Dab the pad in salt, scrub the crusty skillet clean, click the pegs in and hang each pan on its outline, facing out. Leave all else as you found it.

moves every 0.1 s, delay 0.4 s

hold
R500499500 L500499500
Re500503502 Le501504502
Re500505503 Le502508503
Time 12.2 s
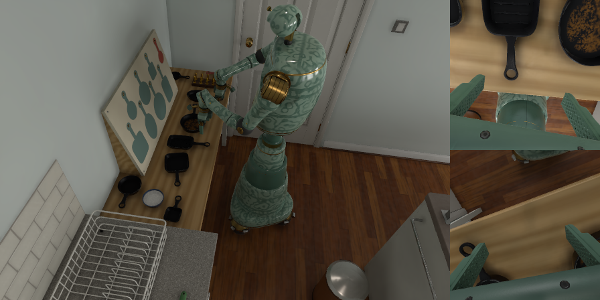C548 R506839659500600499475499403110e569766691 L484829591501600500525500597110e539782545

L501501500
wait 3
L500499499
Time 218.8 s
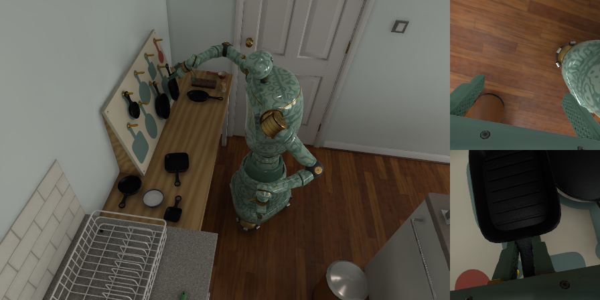C548 R424803675425566510487499401019e516774722 L564886478498600500508500600110e630817507

R481503502
R481502502
R486503502
R491503501
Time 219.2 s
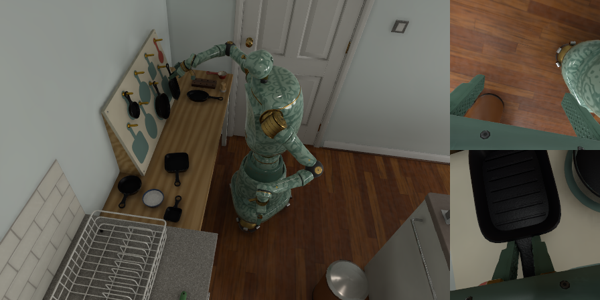C548 R420808682426567510486499401019e516775722 L564886478498600500508500600110e630817507

hold
R500497499500500501500
R501497499
hold
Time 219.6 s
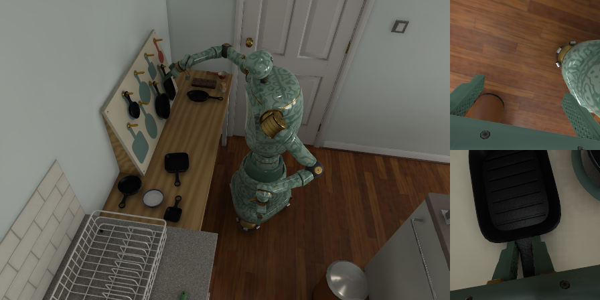C548 R413811683427567510486499401019e512777720 L564886478498600500508500600110e630817507

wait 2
R500499499499500501519
hold
R501499500
hold
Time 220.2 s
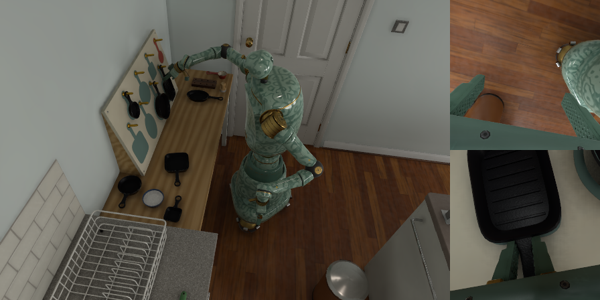C548 R412812683427567510486499401019e512777719 L564886478498600500508500600110e630817507

R504498500
R511491499
R522485498
R535483496
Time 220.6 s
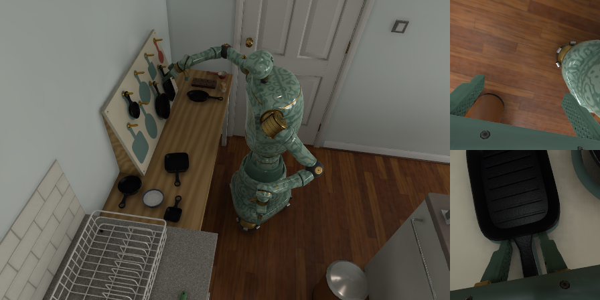C548 R412811683426567509486498401038e512777719 L564886478498600500508500600110e630817507

R542487504500500497500
R544497517500500493500
R543506529499500490505
R541511537498499488500
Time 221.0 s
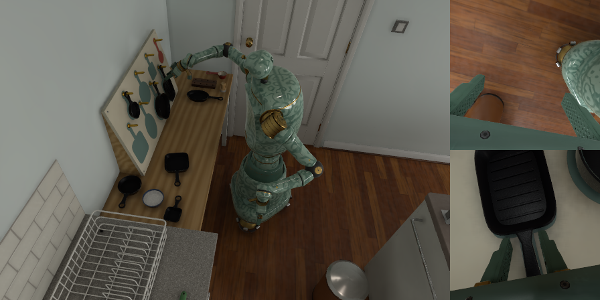C548 R421806682426567509486498401038e518775723 L564886478498600500508500600110e630817507

R538512540498499487500
R536513540498499486500
R535515541498500486500e532493505
R534515542499500486500e529496503
